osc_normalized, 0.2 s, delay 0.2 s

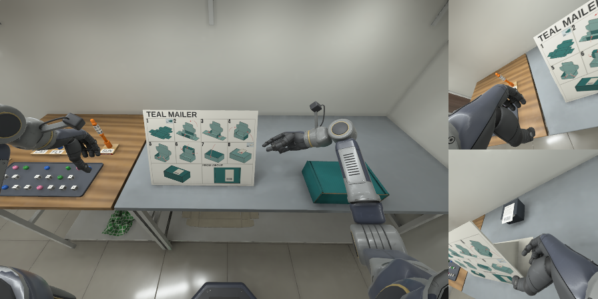R 573 -162 951, -21 91 -37, 86 0 -50, 29, tips 15 16 124, 16 77 125, 6 44 74, -10 40 66, -21 39 60. L 439 396 1023, -6 -4 -100, -97 -24 7, 52, tips 15 -14 124, 21 -81 125, 4 -81 125, -13 -80 122, -28 -83 109. Base. Camera 114 1 1396, 71 0 -71, 1 -100 0

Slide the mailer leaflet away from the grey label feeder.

[-0.005, 0.116, -0.035, 0.000, 0.000, 0.000, 0.55, 0.000, 0.007, 0.000, 0.000, -0.011, 0.000, 0.000, 0.000, 0.000, 0.000, 0.000, 0.000, 0.000, 0.000, 0.000, 0.000, 0.000, 0.000, 0.000, 0.000, 0.000, -0.08, 0.000, 0.000, 0.000, 0.000, 0.000, 0.000, 0.000, 0.000, 0.000, 0.000, 0.000, 0.000, 0.000, 0.000, 0.000, 0.000, 0.000, 0.000]
